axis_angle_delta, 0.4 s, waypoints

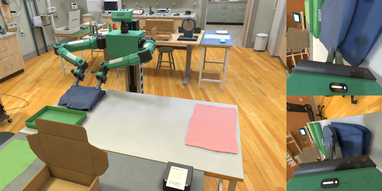R 642 -221 81, 81 4 -59, -59 -2 -81, 8. L 639 -17 77, 81 3 -59, -59 -2 -81, 7. Base. Camera 2028 850 854, -83 -29 -47, -31 95 -3

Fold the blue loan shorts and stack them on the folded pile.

right position: -2.2 -0.1 -1.9; rotation: 0.21 -0.98 0.01 1.9; gripper: 0.5
left position: -2.2 -0.2 -1.9; rotation: 0.02 -1.00 -0.03 2.2; gripper: 0.6
base: 0.0 0.0 0.0
